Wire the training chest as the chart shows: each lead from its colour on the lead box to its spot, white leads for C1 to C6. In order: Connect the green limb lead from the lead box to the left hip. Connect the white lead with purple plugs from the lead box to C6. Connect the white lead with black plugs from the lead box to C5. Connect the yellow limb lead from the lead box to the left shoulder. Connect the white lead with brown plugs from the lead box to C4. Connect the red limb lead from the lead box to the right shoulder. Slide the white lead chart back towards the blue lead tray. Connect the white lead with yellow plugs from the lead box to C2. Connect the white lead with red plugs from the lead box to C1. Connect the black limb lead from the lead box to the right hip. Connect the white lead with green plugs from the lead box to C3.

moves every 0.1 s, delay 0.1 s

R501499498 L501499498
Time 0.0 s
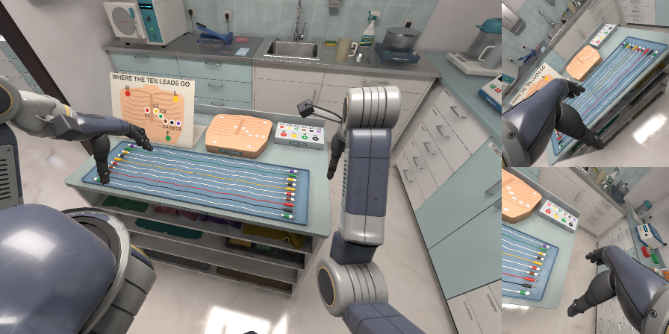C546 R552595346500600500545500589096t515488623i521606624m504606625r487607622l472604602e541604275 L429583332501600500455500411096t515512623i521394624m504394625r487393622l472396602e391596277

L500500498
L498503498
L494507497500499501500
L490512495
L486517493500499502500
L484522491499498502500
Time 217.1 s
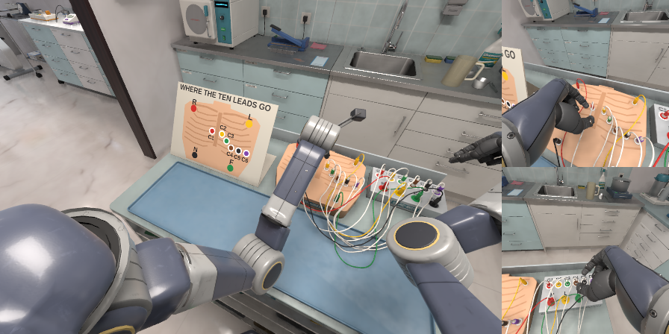C546 R635596349470587539578499562008t515530625i516563625m506544574r490540566l479539560e569588281 L556612373548587513523501403008t515470625i515436626m507456574r490460566l479461560e500616288

done
